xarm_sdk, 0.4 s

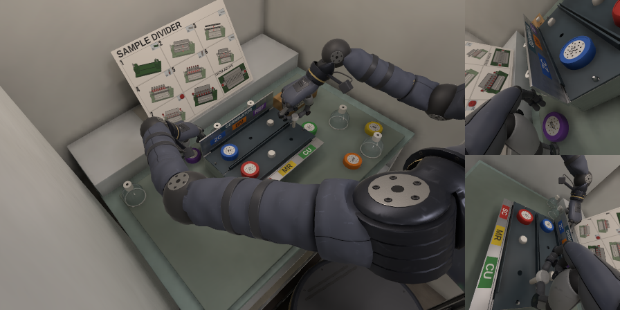R 524 17 144, 0 -1 -100, 21 98 -1, 10, tips 18 29 107, 18 63 108, 7 45 63, -10 43 56, -22 42 51. L 652 322 58, 13 5 -99, -39 92 0, 68, tips 15 -5 124, 23 -88 125, 7 -88 125, -10 -40 66, -22 -39 59. Base. Camera 18 456 836, 55 -24 -80, -48 -88 -6
right.set_servo_cartesian([524.4, 16.8, 143.7, -179.7, 0.1, 167.8])
right.set_gripper_position(90)
right.move_thumb(17.5, 29.1, 106.5)
right.move_index(17.7, 63.3, 107.7)
right.move_middle(6.7, 45.0, 62.9)
right.move_ring(-10.0, 43.2, 55.7)
right.move_little(-21.9, 42.2, 50.6)
left.set_servo_cartesian([651.7, 322.0, 58.1, -179.9, 8.2, -157.1])
left.set_gripper_position(603)
left.move_thumb(15.2, -5.2, 124.4)
left.move_index(23.4, -88.4, 125.4)
left.move_middle(6.7, -88.1, 125.3)
left.move_ring(-10.0, -40.3, 65.8)
left.move_little(-21.7, -39.4, 59.2)
base.move(0.0, 0.0, 0.0)

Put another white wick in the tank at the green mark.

right.set_servo_cartesian([505.8, 35.0, 131.2, -179.8, -0.3, 172.8])
right.set_gripper_position(0)
right.move_thumb(17.3, 32.7, 104.3)
right.move_index(18.8, 56.6, 104.5)
right.move_middle(6.7, 44.3, 62.7)
right.move_ring(-10.3, 42.6, 56.0)
right.move_little(-21.3, 41.7, 50.9)
left.set_servo_cartesian([651.8, 322.2, 58.2, -180.0, 8.2, -157.1])
left.set_gripper_position(606)
left.move_thumb(15.3, -5.3, 124.4)
left.move_index(23.3, -88.6, 125.4)
left.move_middle(6.6, -87.8, 125.2)
left.move_ring(-10.0, -40.4, 65.7)
left.move_little(-21.5, -39.4, 59.2)
